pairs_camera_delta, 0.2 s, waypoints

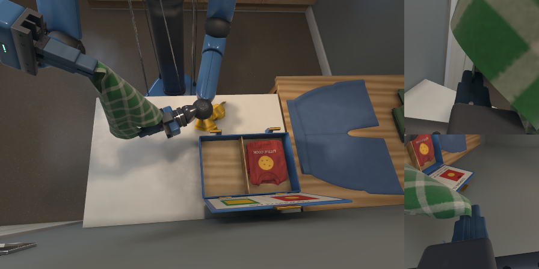R -202 -121 364, 86 29 42, 50 -41 -76, 2. L -203 -6 686, -92 37 -16, -40 -88 27, 2. Base. Camera 947, 7 -31 -95

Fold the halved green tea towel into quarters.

R: position x=-2 y=+0 z=+1 rotation rx=+0.4 ry=+0.2 rz=+0.2 grip=-2 | L: position x=+2 y=+0 z=-2 rotation rx=-0.1 ry=+0.4 rz=-0.4 grip=-2 | base forward=+0 left=+0 turn_left=+0.0
